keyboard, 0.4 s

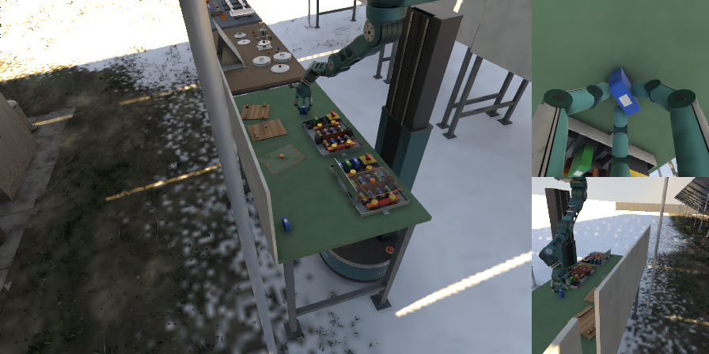R 134 995 1614, 0 100 5, 93 -1 36, 27, tips 0 -21 152, 20 12 153, -18 11 152. Base. Camera 1890, -6 69 72, 100 9 0

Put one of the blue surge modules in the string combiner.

> x22 thumb 0 10 -5 index -15 -9 -7 middle 14 -8 -7
